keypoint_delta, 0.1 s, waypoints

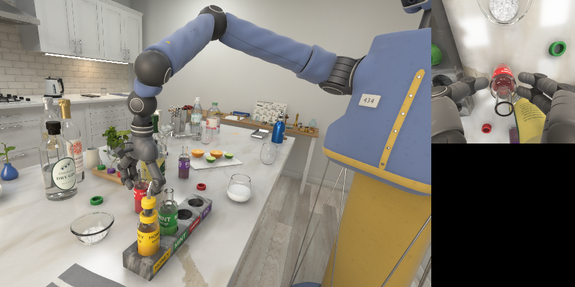R -194 350 592, -2 100 2, -82 -2 57, 52, tips 0 -38 162, 15 37 164, -15 37 164. Base. Camera 423, 3 29 96, 100 -9 0

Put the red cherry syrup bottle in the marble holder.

R501502500503501497495500502t500500500i500501500m500501500 B500500500
